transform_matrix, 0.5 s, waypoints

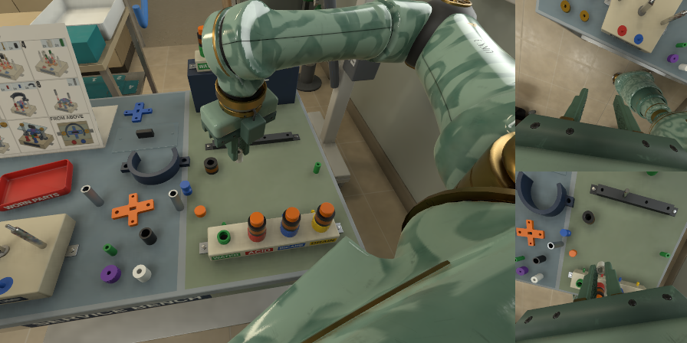R 398 -217 1015, 15 -1 -99, -4 -100 0, 15. L 399 366 1082, 0 0 -100, -35 -94 0, 47. Base. Head -39 52. Camera 128 -47 1357, 48 -38 -79, -63 -78 0
right matrix: 0.988 -0.044 0.149 0.398 -0.043 -0.999 -0.006 -0.217 0.149 -0.001 -0.989 1.015; gripper: 0.015
left matrix: 0.938 -0.345 -0.004 0.399 -0.345 -0.938 -0.002 0.366 -0.003 0.004 -1.000 1.082; gripper: 0.047
base: 0.000 0.000 0.000
head: -0.676 0.908

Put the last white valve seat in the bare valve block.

right matrix: 0.980 0.141 0.139 0.330 0.138 -0.990 0.025 -0.128 0.141 -0.005 -0.990 0.979; gripper: 0.007
